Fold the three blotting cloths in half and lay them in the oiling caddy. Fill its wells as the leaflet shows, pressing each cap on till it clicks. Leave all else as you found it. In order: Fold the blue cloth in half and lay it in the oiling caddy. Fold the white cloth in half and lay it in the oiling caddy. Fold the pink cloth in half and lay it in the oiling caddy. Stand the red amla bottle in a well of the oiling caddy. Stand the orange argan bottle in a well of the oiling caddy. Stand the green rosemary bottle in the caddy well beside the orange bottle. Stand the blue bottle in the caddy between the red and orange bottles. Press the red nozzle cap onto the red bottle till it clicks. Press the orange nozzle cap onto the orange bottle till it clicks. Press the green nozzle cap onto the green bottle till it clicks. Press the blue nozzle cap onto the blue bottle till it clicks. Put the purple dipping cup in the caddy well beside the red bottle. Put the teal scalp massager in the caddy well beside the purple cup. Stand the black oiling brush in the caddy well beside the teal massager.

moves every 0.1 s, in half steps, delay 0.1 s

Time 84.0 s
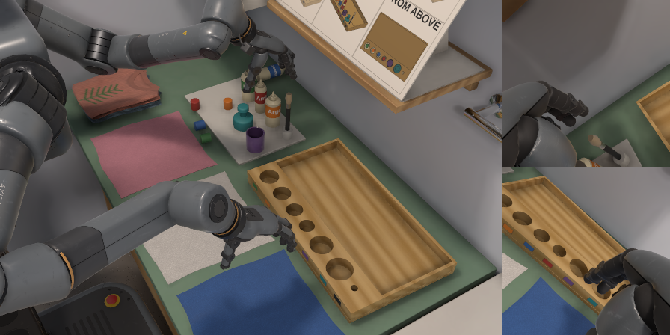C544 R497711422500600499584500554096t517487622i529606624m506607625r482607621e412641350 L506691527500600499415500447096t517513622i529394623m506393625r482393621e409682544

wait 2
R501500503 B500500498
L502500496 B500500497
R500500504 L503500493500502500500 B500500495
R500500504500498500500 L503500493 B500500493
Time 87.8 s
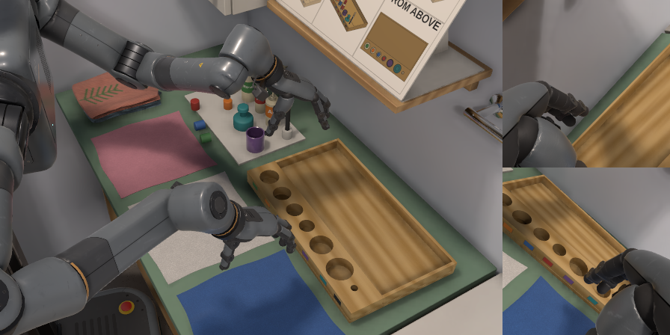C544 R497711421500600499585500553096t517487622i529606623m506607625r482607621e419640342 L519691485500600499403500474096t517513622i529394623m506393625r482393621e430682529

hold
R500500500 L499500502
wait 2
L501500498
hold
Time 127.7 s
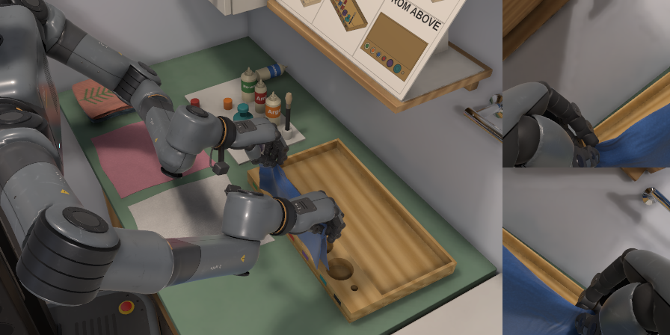C544 R529709432531594516583465543000t518547620i524558625m506557624r487551621e447629355 L506705473531594517417535458000t519455621i525441623m506450626r487451621e429696531

R535502536504500491500 L535502536503500493500
R521500522 L521500522502500494500
hold
hold
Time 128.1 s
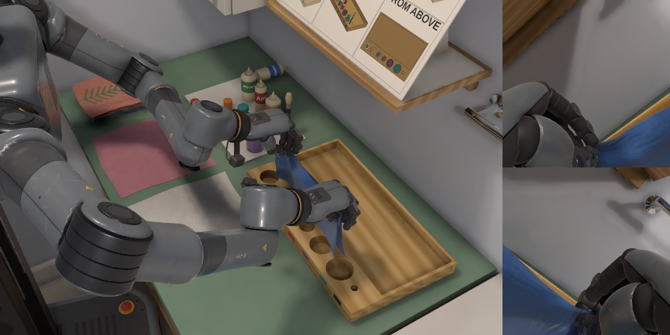C544 R538710441536591519581459542000t518547620i524558625m506557624r487551621e454632360 L515705481537591519419541459000t519455621i525440623m506450626r487451621e430694536

hold
hold
hold
hold
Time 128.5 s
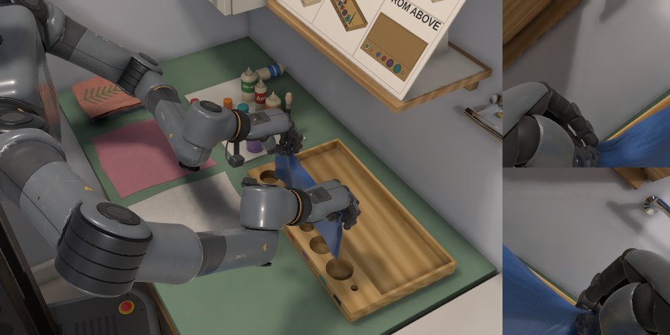C544 R538709440537591519581459542000t518547620i524558625m506557624r487551621e454632360 L515705481537591519419542459000t519455621i525440623m506450626r487451621e430694536

hold
R517502518502500496500 L517500518502500496500
R534504533503500493500 L534502533503500493500
R540506540504500491500 L542506541503500493500
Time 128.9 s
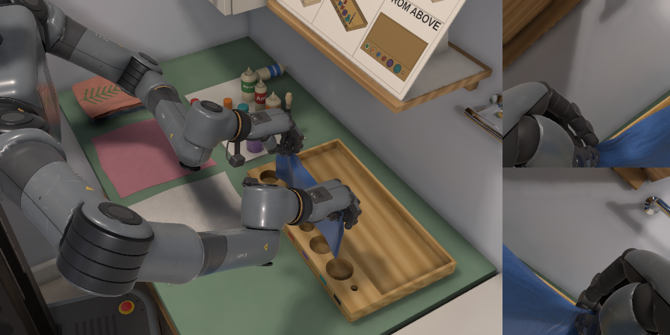C544 R539709442538590519580457541000t518547620i524558625m506557624r487551621e455633361 L516705482538590520420543459000t519455621i525440623m506450626r487451621e430694537

R540506540506500492500 L542506541506500492500
R539506538506502492500 L538504539506500492500
R537506537504502491500 L536506539504500491500e502488522
R536508539504500491500 L538508539504500491500
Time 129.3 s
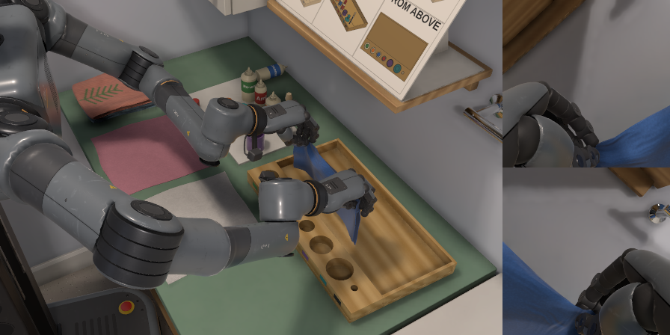C544 R549711451543587522578451540000t518547620i524558625m506557624r487551621e462640367 L525706491543587523422549460000t519455621i525440624m506450626r487451621e430692541

R538508539504500491500 L538508539504500491500
R534510533505500493500e526528532 L532508533503500493500
R525508528503500493500e520520530 L526506526502502494500
R518504520502500494500 L519504521502500494500
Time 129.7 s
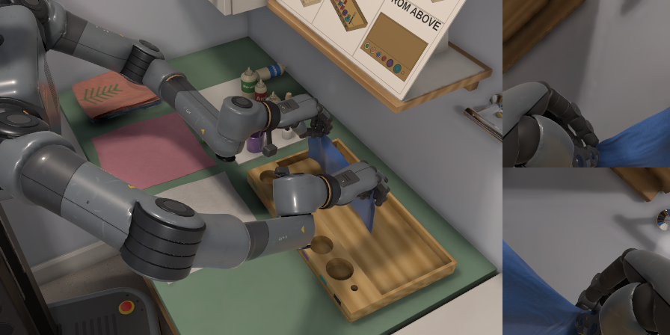C544 R557713459548584525575446538000t518547620i524558625m506557624r487551621e468646374 L534708499549584525426555462000t519455621i525440624m506450626r487451621e430690544

R512502513502500496500 L511502515502500496500
R506502507 L506502507
L502500501501500498500
hold
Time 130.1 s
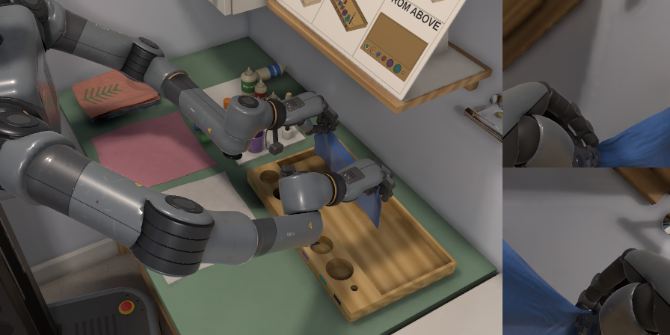C544 R560714462551582526573443537000t518547620i524558625m506557624r487551621e470649378 L537709503551582526427557463000t519455621i525440624m506450626r487451621e430689545

hold
hold
hold
hold
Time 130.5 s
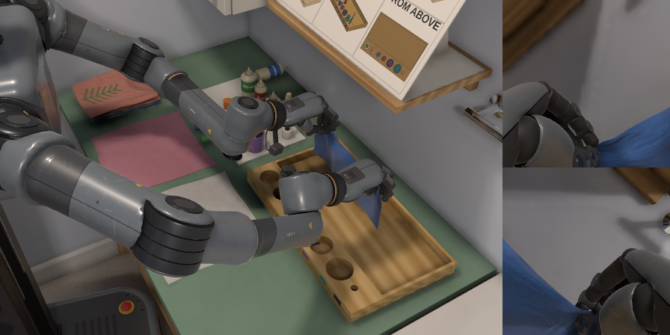C544 R560714462551582526573443537000t518547620i524558625m506557624r487551621e470649378 L537709503551582526427558463000t519455621i525440624m506450626r487451621e430689545

hold
hold
hold
hold
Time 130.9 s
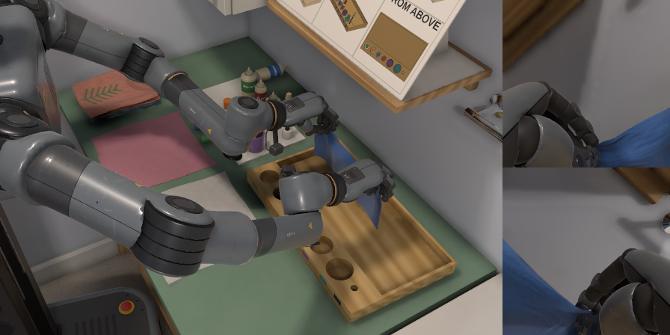C544 R560714462551582526573443537000t518547620i524558625m506557624r487551621e470649378 L537709503551582526427558463000t519455621i525440624m506450626r487451621e430689545

hold
hold
hold
hold
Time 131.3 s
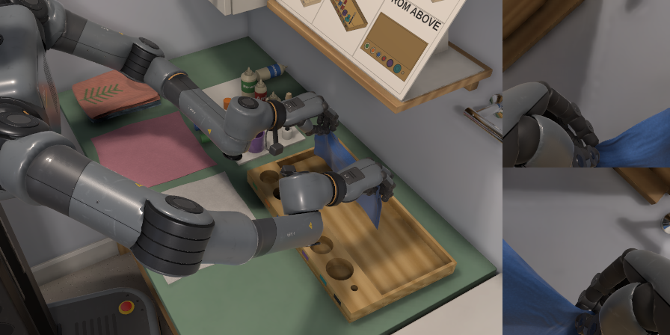C544 R560714462551582526573443537000t518547620i524558625m506557624r487551621e470649378 L537709503551582526427558463000t519455621i525440624m506450626r487451621e430689545

hold
R506500502 L505500504
R511500505 L510500506
R516500509 L516500509
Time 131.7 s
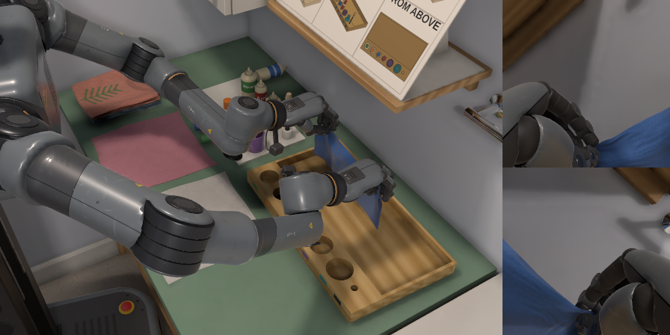C544 R561714462551582526573443537000t518547620i524558625m506557624r487551621e470649378 L537709503551582526427558463000t519455621i525440624m506450626r487451621e431689545

R519500512 L520500510
R523500512 L523500514
R524500514 L526502515
R524500514 L525504513
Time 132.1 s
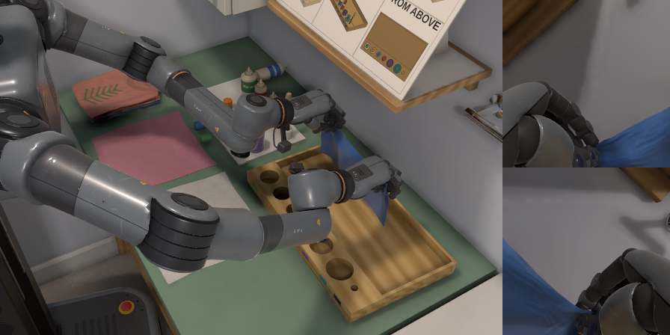C544 R565714464551582526573443537000t518547620i524558625m506557624r487551621e472651381 L542709505551582526427557463000t519455621i525440624m506450626r487451621e432688544

R523500512 L521504511
R518500509e509506519 L518506509
R514502508e507504516 L514508508e506492500
R514508508e505516515 L512516507
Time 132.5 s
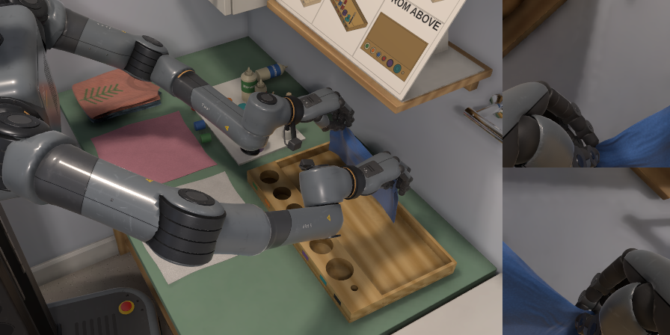C544 R570714467551582526573443538000t518547620i524558625m506557624r487551621e474653386 L547710508551582526427557463000t519455621i525440624m506450626r487451621e434687543

R510518506e503522514 L510522506
R506524502e502520512 L507526505
R502524501e501518509 L501526503499500502500
R494522498499500502500 L494524498498500504500
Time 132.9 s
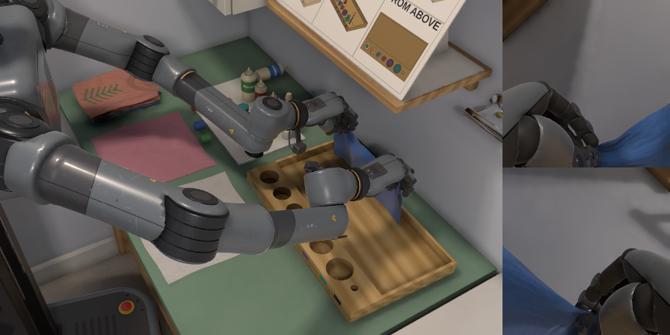C544 R572717468551582526573443537000t518547620i524558625m506557624r487551621e475657389 L549714509551582526427558463000t519455621i525440624m506450626r487451621e434686542

R487518495498500504500 L487520495498500504500
R482518491498500504500 L482518491497500503500
R482516491498500504500 L479518489497500503500
R480516490498500506500 L479520489498500504500
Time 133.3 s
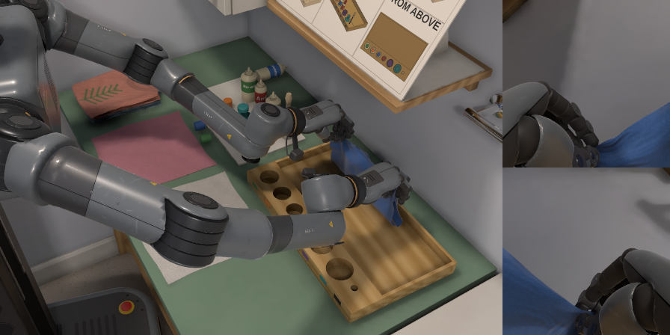C544 R570722467549583525574445538000t518547620i524558625m506557624r487551621e474658388 L547720508549584525426555462000t519455621i525440624m506450626r487451621e433688542

R482516491498500506500 L482520491498500506500
R484516491498500506500 L482520491497500507500
R484516491495500507500 L482518491497500507500
R484514491495500507500 L482516491498500506500
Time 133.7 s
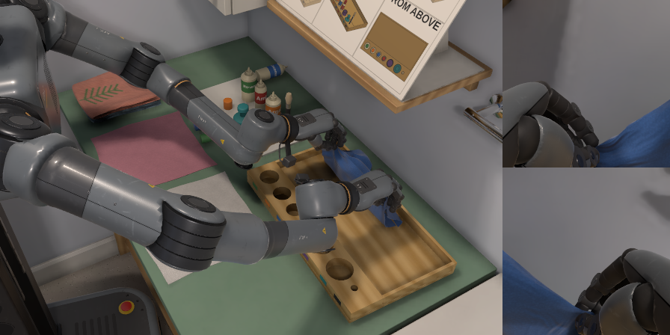C544 R566726465546586524577449539000t518547620i524558625m506557624r487551621e473657386 L543724506545586523423551461000t519455621i525440624m506450626r487451621e431691542

R484514491498500506500 L482516491498500506500
R484514491498500506500 L480518490497500507500
R482516491495500507500 L482518491497500507500
R483514493497500507500 L482518491495500507500
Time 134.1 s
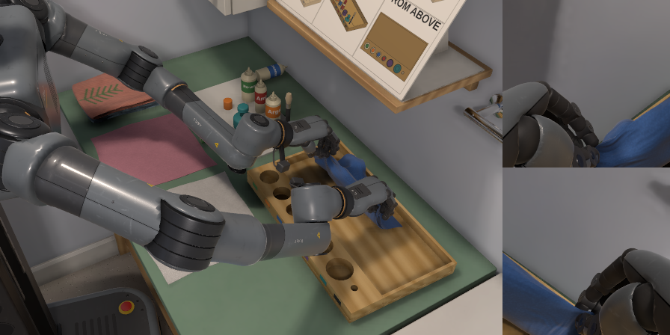C544 R563729463542588522579453540000t518547620i524558625m506557624r487551621e473656385 L539728504542588522421547460000t519455621i525440624m506450626r487451621e429693541

R483514493497500507500 L482518492495500507500
R484516491495500507500 L482518492497500507500
R484516491495500507500e503486503 L484518491497500507500e497502501
R486514492497500507500e505488504 L484520491497500507500
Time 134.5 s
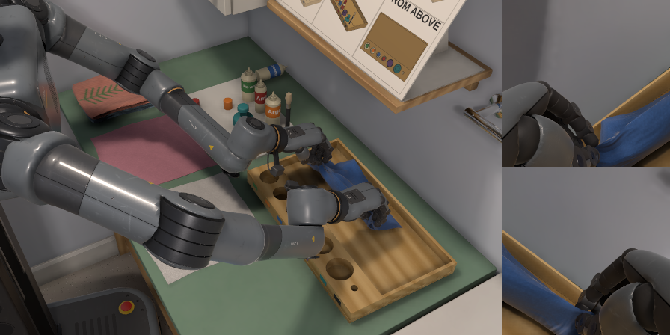C544 R559733461536591519581459542000t518547620i524558625m506557624r487551621e473654384 L534732501536591519419541459000t519455621i525440623m506450626r487451621e427695541

R486516492497500507500 L484520491497500507500
R484516491494500508500 L482520491494500508500
R484514491494500508500 L482518491495500507500
R484514491497500507500 L483518493497500507500
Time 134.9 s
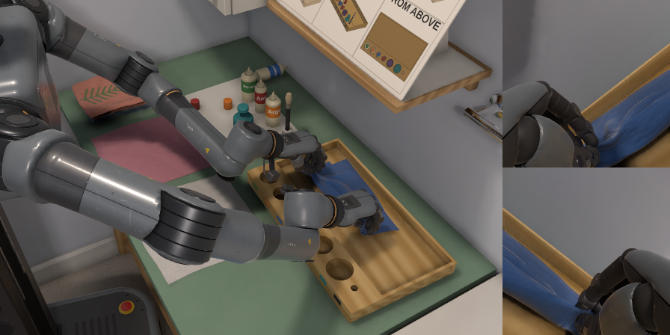C544 R556737460532593516583464542000t518547620i524558625m506557624r487551621e474651384 L531736500532593516417536458000t519455621i525440623m506450626r487451621e426696541

R483514493497500507500 L483518493497500507500
R485512494 L484514491498500506500
R488512493498500506500i498475489 L486512492498500506500
R489512495498500506500 L489508495
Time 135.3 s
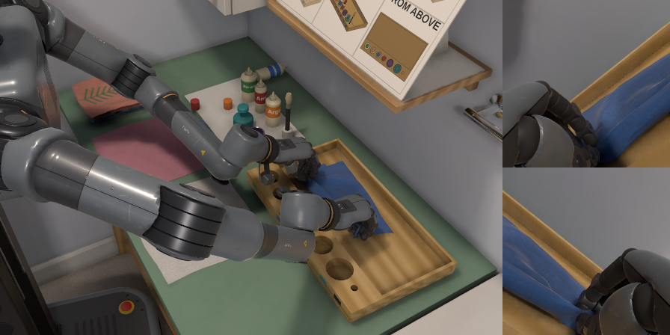C544 R552739458527595514585470543000t518547620i524558625m506557624r487551621e474650384 L527741497527595514415530457000t519455621i525440623m506450626r487451621e425698541

R493510497m500490495 L494506498499500502500
R494508498
R496508498 L500504500
R498508499499500502500
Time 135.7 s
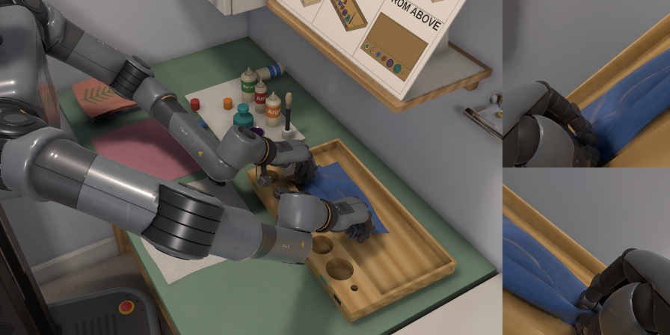C544 R551740457525596513585472544000t518547620i524558626m506557624r487551621e474649384 L525741497525596513414528457000t519455621i525440623m506450626r487451621e424698541

hold
hold
R502504501 L502500501
R504500502 L504498502
R506496502 L505494504
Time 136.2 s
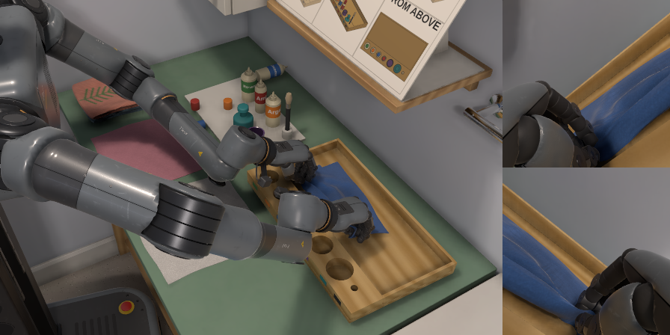C544 R551740457525596513586472543000t518547620i524558626m506557624r487551621e474648384 L525741497525596513414528457000t519455621i525440623m506450626r487451621e424698541

R506494502 L505492504
R506496502
hold
R500498500
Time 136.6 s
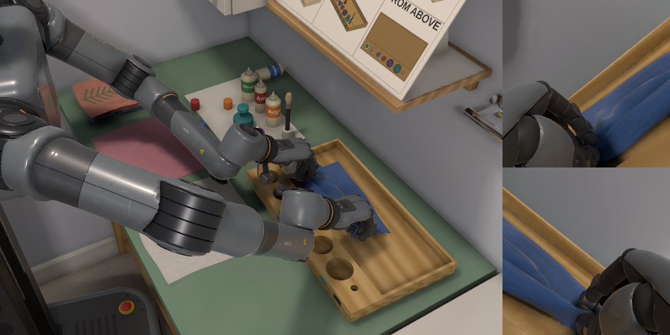C544 R551739458524596513586473544000t518547620i524558626m506556624r487551621e474648385 L526740497525596513414528457000t519455621i525440623m506450626r487451621e424698541

hold
hold
Rt504525486 L500498500t503473485
R500498500t502513493i499485493m500497497r499506501 L502498501t501485492i499509497m500504496r499493501
Rt500489501i500504498m500511500r499515501 L504498502t499509501i501494501m500484501r499483501
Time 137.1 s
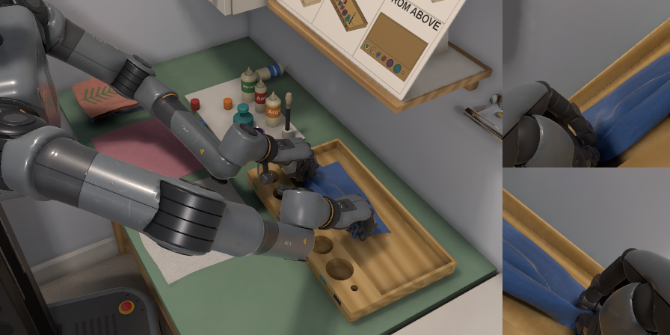C544 R552739458524596513586473544000t518547620i524558626m506556624r487551621e474647385 L526740497525596513414528457000t519455621i525440623m506450626r487451621e424698541

R500498500t499472503i502516499m500517500r498524500 L504498502t498527503i501484501m500473501r497471501
R500496500t499468504i502519500m500516501 L504496502t497531503i502482501m500478499r498481499
R500494500m500513501 L502494501m500486498
R500494500t500490501i501507500r499506500 L500494500t499511500i500495500m500494498r500496499
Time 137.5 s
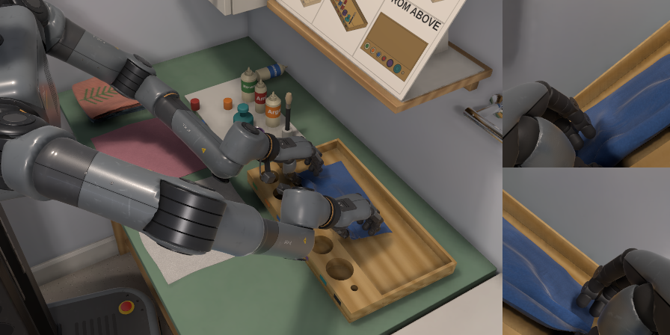C544 R552738458524596513586473544036t517521623i526574625m506573624r485573621e474647385 L527739498525596513414528456033t517476623i526425625m506427625r485426622e425698541

R498492499t500498500m500503500r500503500 L496496498t499509500m500497500
R494490498t500501500 L494494498t499510500r500497500
R495490496 L494492498t499510500
R495490496 L494490498
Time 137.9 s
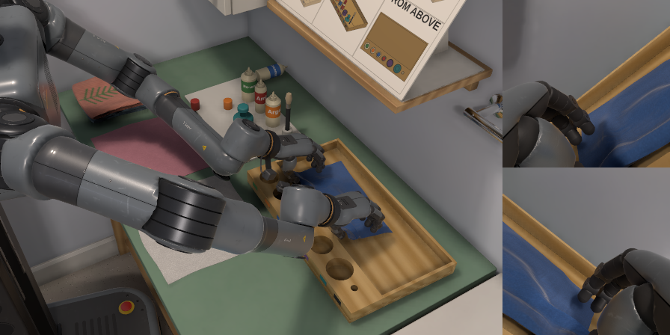C544 R551737458524596513586472544045t517516624i526577625m506577625r485577621e474646384 L527738498525596513414528456042t517481623i526422625m506423625r485423621e425697541

R494488498 L495486496t500508500e504494506
R492484499 L493482495
R491480496 L492480494
R492480494e496474494 L492478494
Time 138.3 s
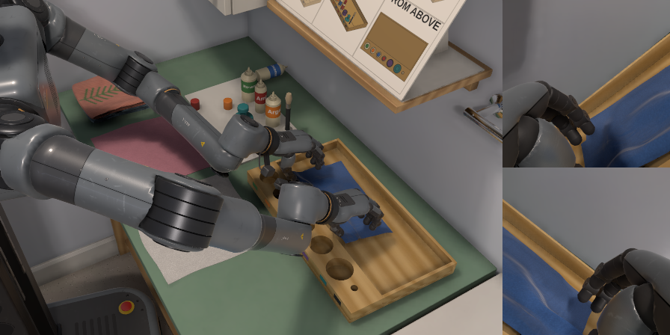C544 R550733457524596513586472544044t517516624i526577625m506577624r485577621e473643383 L526734497525596513414528457047t517487623i526422625m506423625r485423621e426696542

R492478494 L491476496t500501501
R493476497 L493474497t500496501
R493476497 L494474498t500495500
R493478497 L494474498t500495500
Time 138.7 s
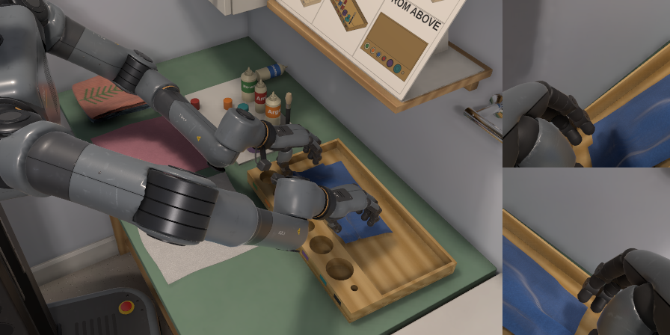C544 R548729456524596513586472544044t517516624i526577625m506577624r485577621e472638381 L524730496525596513414528457049t517489624i526422625m506423625r485423621e426696543

R493480495 L494478498
R494482498 L497482497
R496488498 L498484499
R498494499
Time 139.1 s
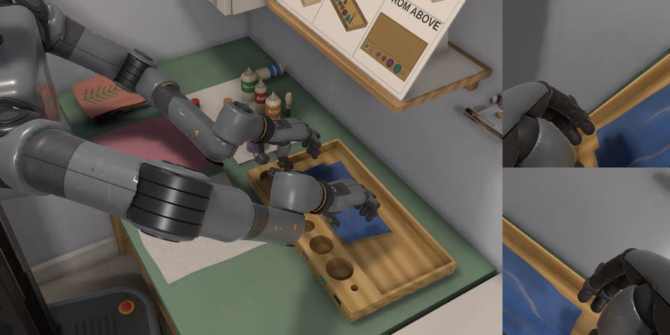C544 R547724455524596513586472544044t517516624i526577625m506577624r485577621e471634380 L523724496525596513414528457044t517484624i526422625m506423625r485423621e426695543

R500498500
hold
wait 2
Lt515494501i501489500m500495501r500499500
Lt542472493i503468495m500480503r499488501
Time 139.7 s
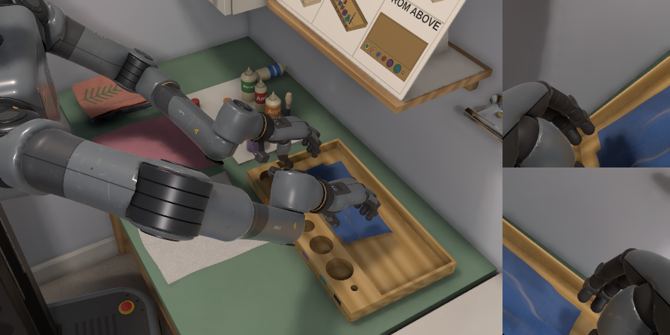C544 R547724455524596513586473544044t517516624i526577625m506577624r485577621e471634380 L523724496525596513414528457044t517484624i526422625m506423625r485423621e426695543

Lt553450477i506447482m500456498r497466497
Lt538435460i505451477m500440485r495448487
Lt505437456i504466477m500451480r495448477
Lt486458470m500472483
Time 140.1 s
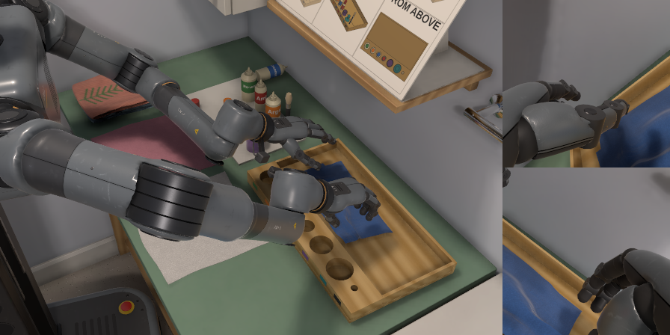C544 R547724455524596513586473544044t517516624i526577625m506577624r485577621e471634380 L523724496525596513414528457043t575429596i532368607m506370620r481381616e426695543

Lt484479486i501495496m500489491r499490492
Lt491495499i500503504m500501501r500502502
Lt495506509i499512511m500548519r502523514
Lt490515516i498520517m500596499r507574512
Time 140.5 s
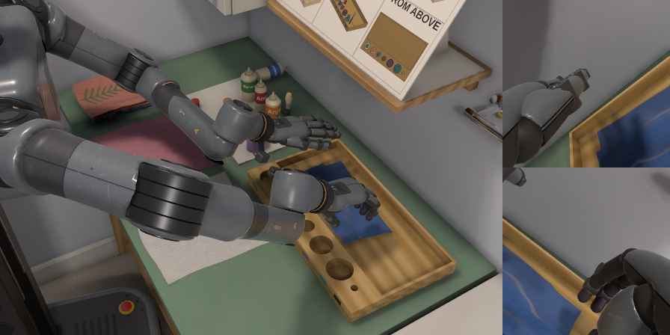C544 R547724455524596513586473544044t517516624i526577625m506577624r485577621e471634380 L523724496525596513414528457026t560399575i533359599m506353608r479361603e426695543

Lt481520517i497525516m500597460r508598474
Lt480517511i498517510m500560443r506575443
Lt485511506i499510505
Lt493506502i499505502
